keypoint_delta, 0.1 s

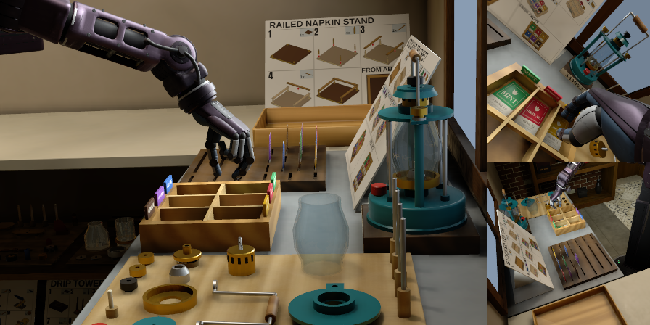R -46 331 1283, -12 99 -1, 98 12 -17, 18, tips 13 24 104, 20 54 106, 6 54 105, -9 34 56, -18 34 49. Base. Camera 1263, -1 24 97, 100 6 0

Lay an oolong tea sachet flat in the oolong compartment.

R517496555507501500498499502t500500500i500500500m500500500r500500499l500499501 B500500500
